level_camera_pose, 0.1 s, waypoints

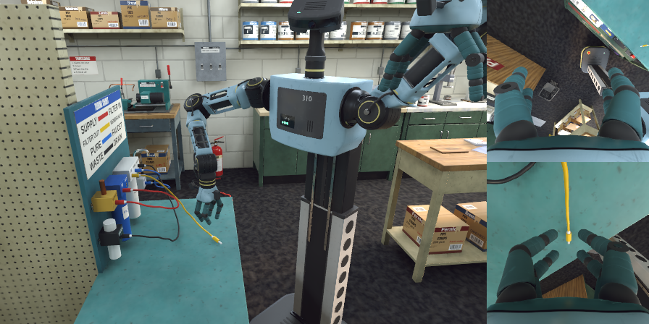R -133 620 1025, 0 100 0, 56 0 83, 28, tips 19 -22 131, 19 22 131, -19 22 131, -19 -22 131. L 295 65 497, 0 100 0, -65 0 76, 112, tips 19 66 131, 19 -66 131, -19 -66 131, -19 66 131. Base. Camera 724, 0 36 93, 100 0 0
R467655506500600500556500583028t500500500i500500500m500500500r500500500 L574516374500600500435500576112t500500500i500500500m500500500r500500500 B500500500

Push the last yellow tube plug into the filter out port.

R467656506497600501556500583028
